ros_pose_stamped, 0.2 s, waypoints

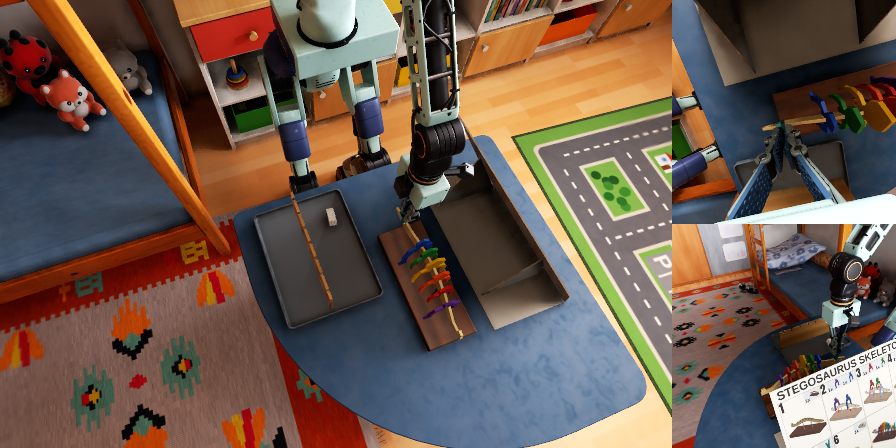R 514 18 136, -1 0 -100, 100 1 -1, 5. Base. Camera 824 -275 949, -38 15 -91, 35 94 0
pose: {position: {x: 0.5141, y: 0.0181, z: 0.1362}, orientation: {x: -0.704, y: -0.710, z: 0.002, w: 0.004}}
gripper: {position: 0.0050}
base: {forward: 0.0000, left: 0.0000, turn_left: 0.000}

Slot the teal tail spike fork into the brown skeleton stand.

pose: {position: {x: 0.5141, y: 0.0181, z: 0.1252}, orientation: {x: -0.704, y: -0.710, z: 0.004, w: 0.003}}
gripper: {position: 0.0000}
